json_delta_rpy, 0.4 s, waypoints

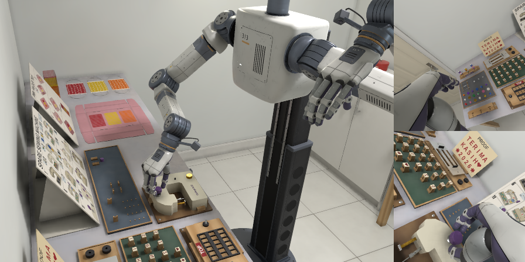R 490 6 81, 0 -1 -100, 95 30 -1, 30, tips 15 24 124, 24 70 126, 7 70 125, -10 40 65, -22 39 59. L 320 472 535, 0 0 -100, -100 0 0, 96, tips 15 12 123, 21 -106 124, 4 -106 125, -13 -107 122, -28 -104 102. Base. Camera 939 921 859, -48 -74 -48, -85 53 4

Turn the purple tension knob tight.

{"right": {"position": {"x": -0.4, "y": 0.1, "z": 0.4}, "rotation": {"roll": 0.4, "pitch": 0.3, "yaw": 45.1}, "thumb": {"thumb_x": 0.1, "thumb_y": -0.3, "thumb_z": 0.0}, "index": {"index_x": -0.1, "index_y": -0.2, "index_z": 0.0}, "middle": {"middle_x": -0.1, "middle_y": 0.3, "middle_z": 0.1}, "little": {"little_x": 1.0, "little_y": 0.0, "little_z": 0.9}}, "left": {"position": {"x": 0.2, "y": 0.6, "z": -0.3}}, "base": {"forward": 0.0, "left": 0.1, "turn_left": 0.0}}
